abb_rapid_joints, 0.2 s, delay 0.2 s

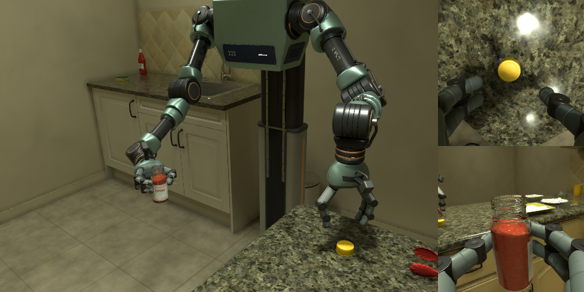R joints 37 -10 30 96 -58 -27, 659 85 103, 42 91 0, 91 -42 0, 35, tips 0 -25 144, 12 26 146, -12 27 146. L joints 25 42 70 38 -99 126, 507 542 81, 1 0 -100, 76 -65 0, 64, tips 0 41 146, 12 -40 147, -12 -40 147. Torso joints 856. Camera 1227 814 548, -70 -62 -35, -65 76 -5
T_ROB_R: MoveAbsJ [36.6,-10.3,29.8,96.4,-58.4,-27.5], vmax, fine, tool0;
T_ROB_R: g_MoveTo 34.9;
T_ROB_R: Set_thumb [0.0,-25.4,144.5];
T_ROB_R: Set_index [11.5,26.2,145.8];
T_ROB_R: Set_middle [-11.5,26.9,145.9];
T_ROB_L: MoveAbsJ [25.3,41.6,70.3,37.6,-99.5,125.9], vmax, fine, tool0;
T_ROB_L: g_MoveTo 64.4;
T_ROB_L: Set_thumb [0.0,41.4,145.7];
T_ROB_L: Set_index [11.5,-40.1,146.7];
T_ROB_L: Set_middle [-11.5,-40.0,146.9];
Set_torso [855.5];

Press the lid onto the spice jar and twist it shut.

T_ROB_R: MoveAbsJ [36.6,-10.3,29.9,96.3,-58.4,-27.4], vmax, fine, tool0;
T_ROB_R: g_MoveTo 19.9;
T_ROB_R: Set_thumb [0.0,4.5,130.8];
T_ROB_R: Set_index [11.5,2.5,137.9];
T_ROB_R: Set_middle [-11.5,3.2,138.0];
T_ROB_L: MoveAbsJ [25.5,40.6,66.9,36.3,-96.8,124.2], vmax, fine, tool0;
T_ROB_L: g_MoveTo 55.1;
T_ROB_L: Set_thumb [0.0,35.9,145.2];
T_ROB_L: Set_index [11.5,-35.6,146.2];
T_ROB_L: Set_middle [-11.5,-35.5,146.4];
